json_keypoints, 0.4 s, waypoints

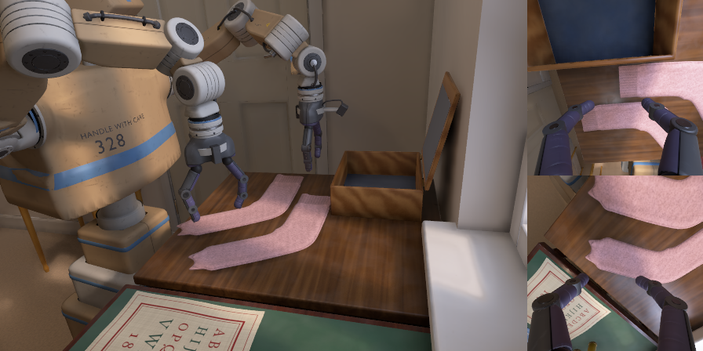R 420 -117 117, 0 0 -100, 61 79 0, 70, tips 0 -48 146, 0 38 147. L 503 195 105, 0 0 -100, 8 -100 0, 70, tips 0 48 146, 0 -39 147. Base. Camera 816 -663 457, -43 81 -39, 90 43 -10
{"right": {"points": [420.3, -117.2, 237.3, 393.2, -153.1, 117.3, 447.7, -81.8, 117.3], "thumb": [0.0, -47.9, 146.2], "index": [0.0, 38.5, 146.8]}, "left": {"points": [503.4, 194.4, 225.0, 506.7, 149.9, 104.9, 499.1, 239.5, 105.2], "thumb": [0.0, 47.6, 146.5], "index": [0.0, -38.9, 146.9]}, "base": [0.0, 0.0, 0.000]}

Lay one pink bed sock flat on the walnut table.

{"right": {"points": [411.2, -123.2, 210.6, 383.1, -146.3, 90.7, 439.2, -100.6, 90.6], "thumb": [0.0, -35.8, 146.2], "index": [0.0, 32.2, 146.8]}, "left": {"points": [514.3, 166.3, 192.1, 517.3, 133.7, 72.0, 511.0, 199.2, 72.1], "thumb": [0.0, 31.7, 146.5], "index": [0.0, -26.9, 147.0]}, "base": [0.1, 0.0, 0.000]}
